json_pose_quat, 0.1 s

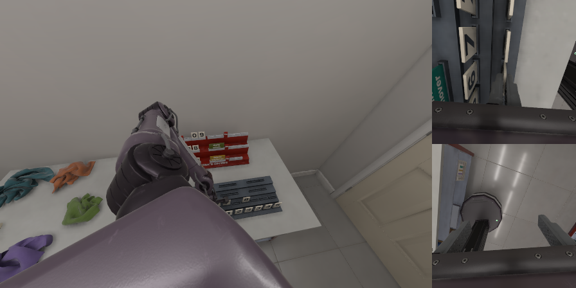R 398 -320 444, 0 0 -100, 0 -100 0, 110. L 192 291 61, -1 0 -100, -41 -91 0, 3. Base. Head 57 46. Camera 98 67 840, 37 58 -73, 84 -55 0
{"right": {"position": [0.398, -0.320, 0.444], "rotation": [0.001, -1.000, 0.000, 0.001], "gripper": 0.110}, "left": {"position": [0.192, 0.291, 0.061], "rotation": [0.000, 0.978, -0.208, -0.003], "gripper": 0.003}, "base": [0.000, 0.000, 0.000], "head": [0.994, 0.811]}

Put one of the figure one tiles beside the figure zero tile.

{"right": {"position": [0.398, -0.321, 0.444], "rotation": [0.001, -1.000, 0.000, 0.000]}, "left": {"position": [0.192, 0.291, 0.066], "gripper": 0.000}, "head": [0.992, 0.811]}
